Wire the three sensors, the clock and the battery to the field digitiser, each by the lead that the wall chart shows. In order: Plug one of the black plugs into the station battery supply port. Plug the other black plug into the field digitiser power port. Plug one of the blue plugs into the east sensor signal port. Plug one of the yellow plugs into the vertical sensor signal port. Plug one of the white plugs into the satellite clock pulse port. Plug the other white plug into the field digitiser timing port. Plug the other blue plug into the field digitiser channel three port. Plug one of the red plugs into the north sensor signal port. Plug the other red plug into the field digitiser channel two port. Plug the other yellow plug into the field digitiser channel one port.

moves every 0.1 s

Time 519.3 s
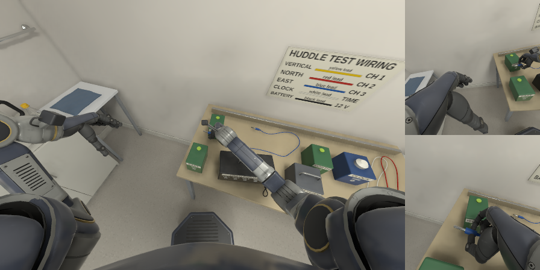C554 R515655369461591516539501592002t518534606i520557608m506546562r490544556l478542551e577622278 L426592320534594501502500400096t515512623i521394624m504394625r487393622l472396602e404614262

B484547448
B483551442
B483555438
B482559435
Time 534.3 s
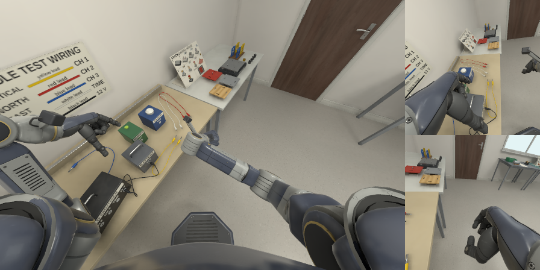C554 R507645354480591537589500546009t518530606i518564608m506543574r490540566l478539560e559620288 L426592320534594500502500400072t515512623i515395624m506456574r490460567l479461559e405614261

hold
hold
hold
hold
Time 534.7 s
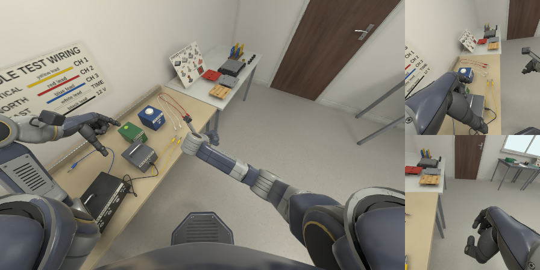C554 R508645354481591538589500546009t518530606i518564608m506543574r490540566l478539560e560620289 L426592320534594501502500400072t515512623i515395624m506456574r490460567l479461559e405614262

hold
hold
hold
hold
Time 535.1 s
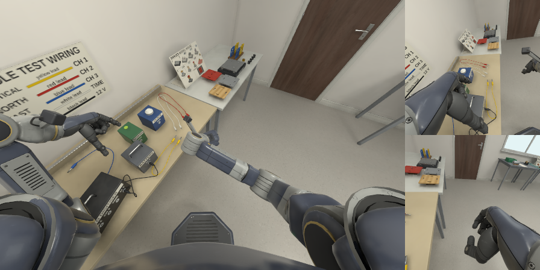C554 R508645354481591538589500546009t518530606i518564608m506543574r490540566l478539560e560620288 L426592320534594501502500400072t515512623i515395624m506456574r490460567l479461559e405614262

hold
hold
hold
R501499499 L502502499
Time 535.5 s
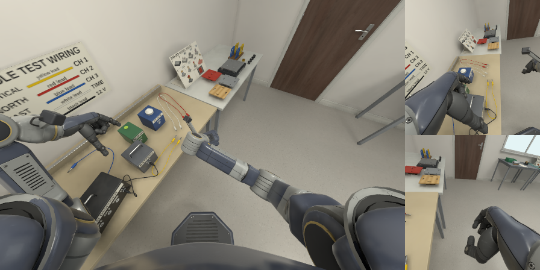C554 R508645355481591538589500546009t518530606i518564608m506543574r490540566l478539560e560620289 L426592320534594501502500400072t515512623i515395624m506456574r490460567l479461559e405614262

Re499505504 L501506499e500507501
R501498499e499509506 L501510499e498511501
Re498511507 L501513499e498514501
Re498512508 L501515499e499516501
